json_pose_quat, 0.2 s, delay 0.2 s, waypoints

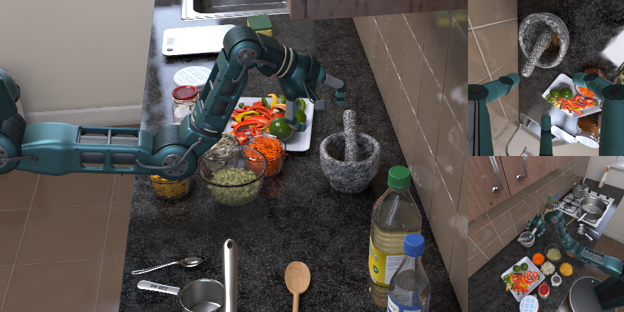R 592 -372 1114, 52 7 -85, -49 84 -23, 90, tips 0 -54 153, 46 27 152, -46 27 153. Camera -477 -1213 1951, 57 58 -58, 68 -73 -6
{"arm": {"position": [0.592, -0.372, 1.114], "rotation": [0.268, -0.281, 0.920, -0.045], "gripper": 0.090, "thumb": [0.000, -0.054, 0.153], "index": [0.046, 0.027, 0.152], "middle": [-0.046, 0.027, 0.153]}}

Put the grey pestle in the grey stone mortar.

{"done": true}
